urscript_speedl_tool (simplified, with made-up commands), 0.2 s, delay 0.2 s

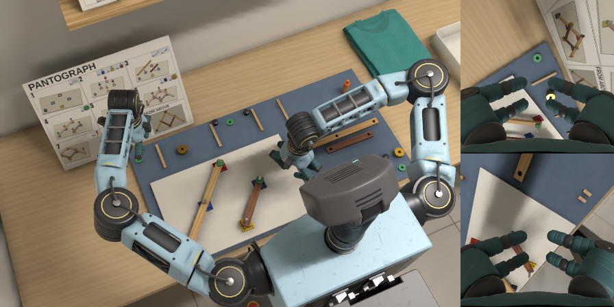R 161 1297 586, 0 100 0, 80 0 -59, 25, tips 19 -21 109, 19 20 109, -19 20 109, -19 -20 109. L -271 1294 662, 0 100 0, 13 0 99, 25, tips 19 21 109, 19 -21 109, -19 -20 109, -19 20 109. Base. Camera 2242, -1 90 44, 100 1 0

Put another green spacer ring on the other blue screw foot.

right: speedl(in_tool([0.022, 0.044, -0.016, 0.00, 0.02, -0.61]), a=5)
right: rq_move(198)
right: set_thumb([0.000, 0.000, 0.000])
right: set_index([0.000, 0.000, 0.000])
right: set_middle([0.000, 0.000, 0.000])
right: set_ring([0.000, 0.000, 0.000])
left: speedl(in_tool([0.000, 0.002, 0.149, 0.00, 0.00, 0.00]), a=5)
left: rq_move(197)
left: set_thumb([0.000, 0.000, 0.000])
left: set_index([0.000, 0.000, 0.000])
left: set_middle([0.000, 0.000, 0.000])
left: set_ring([0.000, 0.000, 0.000])
set_base([0.000, 0.000, 0.00])
